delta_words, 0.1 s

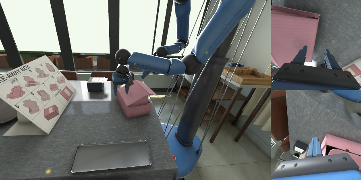R 82 364 881, -50 87 -3, 62 33 -71, 0. L -60 363 631, -6 97 23, -93 3 -36, 58. Base. Camera 489, 3 48 88, 100 -7 0

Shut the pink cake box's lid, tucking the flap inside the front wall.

R right 28 down 6 near 42 tipnear 7 cw 9 tipright 6 open 1 L left 3 down 3 away 4 ccw 1 open 8 B500500500
